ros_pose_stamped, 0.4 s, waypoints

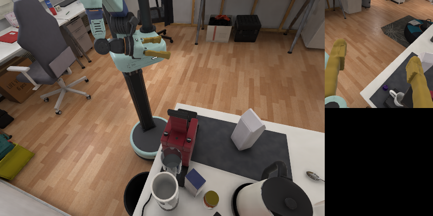R 233 95 408, 10 95 -28, 99 -13 -8, 100. Camera 768 -126 726, -61 21 -77, 42 90 -9
pose: {position: {x: 0.2331, y: 0.0946, z: 0.4077}, orientation: {x: -0.617, y: -0.509, z: -0.430, w: 0.419}}
gripper: {position: 0.1000}

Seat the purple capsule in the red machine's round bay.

pose: {position: {x: 0.2354, y: 0.0953, z: 0.3381}, orientation: {x: -0.624, y: -0.517, z: -0.420, w: 0.408}}
